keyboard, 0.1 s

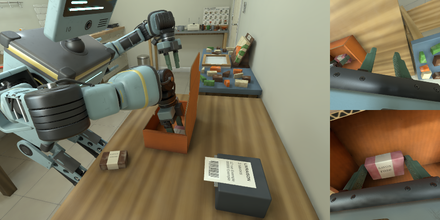R 25 412 529, 25 97 -7, 28 0 96, 87. L 29 267 860, 17 97 -20, 76 0 65, 40. Base. Camera 438, -3 51 86, 100 5 0

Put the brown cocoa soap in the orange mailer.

R> r22
